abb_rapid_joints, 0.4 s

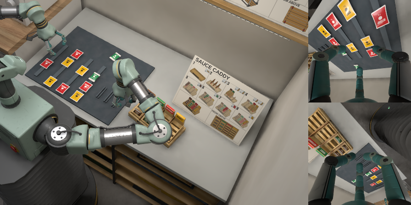R joints 93 53 -69 126 -126 137 93, 381 -244 268, 0 1 -100, -35 94 0, 22, tips 0 -20 147, 16 9 146, -17 10 146. L joints 94 62 -93 110 -107 88 115, 475 276 175, 10 -28 -95, -6 96 -29, 72, tips 0 43 147, 39 -22 147, -39 -22 147. Torso joints 344. Base. Camera -289 -754 1575, 48 26 -84, 58 -81 9
T_ROB_R: MoveAbsJ [93.1,53.1,-68.8,125.5,-126.4,137.3,93.0], vmax, fine, tool0;
T_ROB_R: g_MoveTo 22.4;
T_ROB_R: Set_thumb [0.0,-19.7,146.7];
T_ROB_R: Set_index [16.1,9.3,146.4];
T_ROB_R: Set_middle [-16.7,9.8,146.4];
T_ROB_L: MoveAbsJ [94.1,62.4,-92.9,109.8,-106.9,87.8,115.1], vmax, fine, tool0;
T_ROB_L: g_MoveTo 72.4;
T_ROB_L: Set_thumb [0.0,43.2,146.6];
T_ROB_L: Set_index [38.7,-22.4,146.9];
T_ROB_L: Set_middle [-38.9,-22.2,146.8];
Set_torso [344.4];
Set_base [0.0,0.0,0.0];

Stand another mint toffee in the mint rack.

T_ROB_R: g_MoveTo 22.7;
T_ROB_R: Set_thumb [0.0,-19.3,146.4];
T_ROB_R: Set_index [15.7,9.6,146.4];
T_ROB_R: Set_middle [-16.7,10.1,146.6];
T_ROB_L: MoveAbsJ [94.8,44.3,-104.5,125.9,-144.6,89.0,121.6], vmax, fine, tool0;
T_ROB_L: g_MoveTo 56.1;
T_ROB_L: Set_thumb [0.0,35.7,145.5];
T_ROB_L: Set_index [28.4,-16.7,144.7];
T_ROB_L: Set_middle [-28.6,-16.5,144.5];
Set_base [0.0,0.2,0.0];
